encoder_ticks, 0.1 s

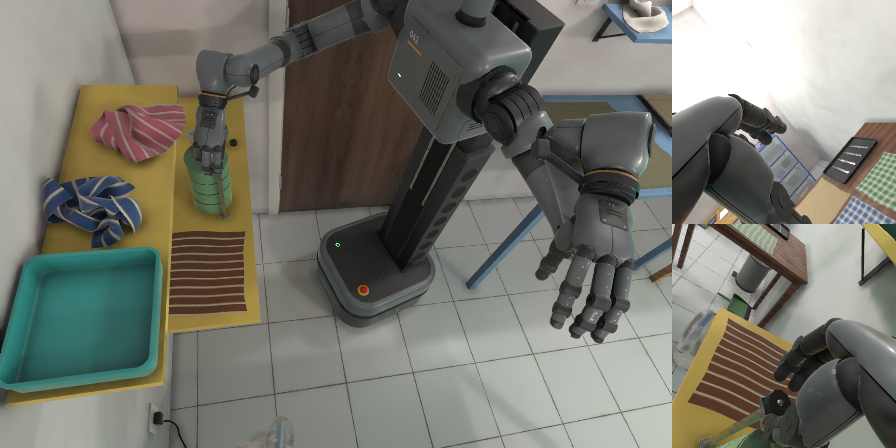R joints 38 37 -31 100 62 -71 -14, 618 -87 236, 3 4 -100, 53 85 5, 34, tips 17 23 123, 26 73 124, 6 73 124, -13 40 66. L joints -14 63 61 135 40 -97 39, 357 579 579, 36 35 -86, -61 -61 -50, 96, tips 17 13 122, 29 -106 123, 6 -107 125, -18 -107 121. Torso joints 717. Base. Camera 768 619 1026, -36 -45 -82, -88 45 14
2483,2467,1700,3181,2758,1241,1892,34,17,23,123,26,73,124,6,73,124,-13,40,66,1885,2765,2743,3580,2505,940,2489,96,17,13,122,29,-106,123,6,-107,125,-18,-107,121,717,0,0,2048

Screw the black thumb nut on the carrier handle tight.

2481,2466,1698,3176,2764,1245,1876,31,17,22,123,26,73,125,6,72,124,-13,40,67,1885,2765,2744,3580,2505,940,2489,96,17,13,122,29,-106,123,6,-107,125,-18,-107,121,717,0,0,2048
